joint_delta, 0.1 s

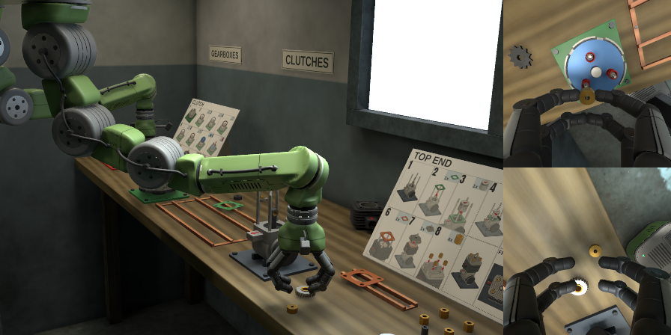R joints 62 16 42 40 139 121 -57, 325 -651 39, 0 0 -100, -69 73 0, 30, tips 19 -23 131, 18 23 131, -18 23 130, -18 -23 130. L joints 4 21 56 24 44 -125 88, 620 236 114, 0 0 -100, -67 -75 0, 16, tips 19 16 131, 18 -16 130, -18 -6 130, -18 6 130. Torso joints 721. Base. Camera -532 -1293 548, 72 65 -23, 67 -74 1

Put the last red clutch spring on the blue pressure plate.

R499496504502498503499499t500500500i500500500m500500500r500500500 L502502497500499502497485t500490495i503515492m500513492r500487492 B500500500
